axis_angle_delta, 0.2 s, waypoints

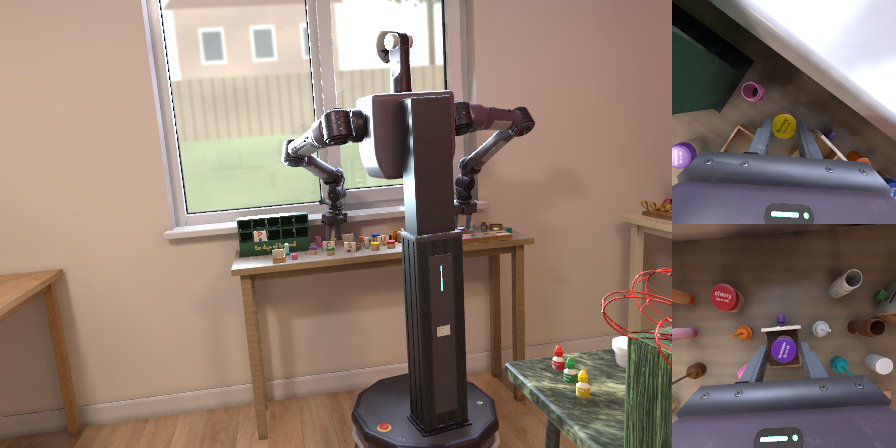R 407 -427 40, 25 -3 -97, -14 -99 0, 46. L 570 126 37, 24 9 -97, 35 -94 0, 34. Base. Camera -1496 730 481, 94 -28 -17, -30 -95 -7

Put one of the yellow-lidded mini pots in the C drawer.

right position: 0.0 0.0 0.0
left position: 0.0 0.0 0.0; rotation: 0.80 0.59 -0.11 0.1; gripper: 2.9
base: 0.0 0.0 0.0
